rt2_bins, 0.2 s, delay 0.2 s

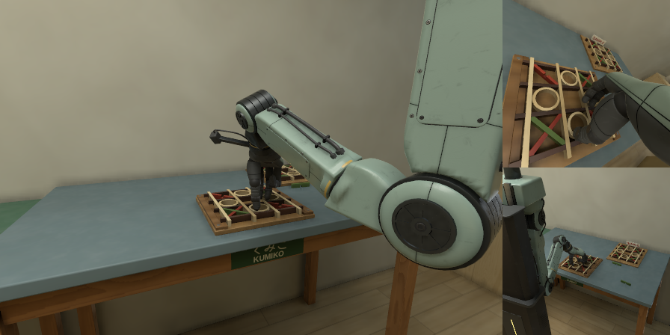R 496 -30 46, 1 0 -100, 69 -73 0, 59, tips 19 17 148, 31 95 150, 8 96 149, -13 48 80. Base. Camera -47 322 278, 84 -50 -22, -51 -86 0

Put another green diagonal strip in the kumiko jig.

0 127 121 141 128 128 130 179 128 133 128 128 122 128 128 122 128 128 128 128 128 128 128
